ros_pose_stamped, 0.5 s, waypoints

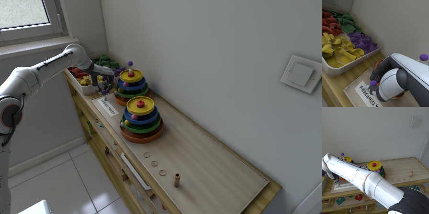R 622 501 78, 0 0 -100, 94 33 0, 16, tips 22 47 176, 34 83 178, 9 86 178, -14 58 83, -30 58 75. Base. Camera 315 -412 663, 50 62 -61, 79 -61 2
pose: {position: {x: 0.6225, y: 0.5014, z: 0.0782}, orientation: {x: -0.579, y: -0.815, z: -0.001, w: 0.001}}
gripper: {position: 0.0156}
thumb: {thumb_x: 0.0219, thumb_y: 0.0475, thumb_z: 0.1764}
index: {index_x: 0.0342, index_y: 0.0825, index_z: 0.1779}
middle: {middle_x: 0.0089, middle_y: 0.0863, middle_z: 0.1784}
ring: {ring_x: -0.0141, ring_y: 0.0578, ring_z: 0.0830}
little: {little_x: -0.0304, little_y: 0.0578, little_z: 0.0749}
base: {forward: 0.0000, left: 0.0000, turn_left: 0.000}

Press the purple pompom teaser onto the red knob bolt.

pose: {position: {x: 0.6290, y: 0.4557, z: 0.1575}, orientation: {x: -0.579, y: -0.815, z: -0.001, w: 0.001}}
gripper: {position: 0.0009}
thumb: {thumb_x: 0.0226, thumb_y: 0.0617, thumb_z: 0.1720}
index: {index_x: 0.0328, index_y: 0.0761, index_z: 0.1759}
middle: {middle_x: 0.0086, middle_y: 0.0782, middle_z: 0.1752}
ring: {ring_x: -0.0143, ring_y: 0.0600, ring_z: 0.0801}
little: {little_x: -0.0302, little_y: 0.0586, little_z: 0.0725}
base: {forward: 0.0001, left: 0.0000, turn_left: 0.000}
